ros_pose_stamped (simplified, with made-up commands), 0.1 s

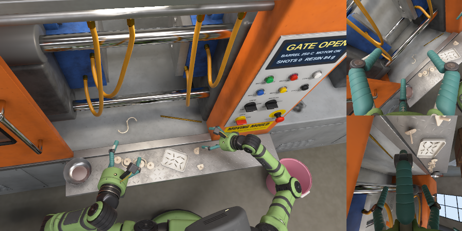R 504 -62 180, 32 59 -74, -90 -6 -44, 99. L 322 305 469, 92 -12 -38, -18 -97 -14, 102. Camera 35 205 1332, 46 -7 -89, 2 -100 9
right_pose: {position: {x: 0.5039, y: -0.0617, z: 0.1800}, orientation: {x: -0.724, y: 0.589, z: 0.064, w: 0.354}}
right_gripper: {position: 0.0989}
left_pose: {position: {x: 0.3225, y: 0.3048, z: 0.4686}, orientation: {x: -0.823, y: 0.115, z: -0.556, w: 0.005}}
left_gripper: {position: 0.1020}

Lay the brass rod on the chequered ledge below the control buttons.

right_pose: {position: {x: 0.5464, y: -0.0314, z: 0.1300}, orientation: {x: -0.746, y: 0.572, z: -0.036, w: 0.338}}
left_pose: {position: {x: 0.3228, y: 0.3048, z: 0.4685}, orientation: {x: -0.823, y: 0.115, z: -0.556, w: 0.005}}
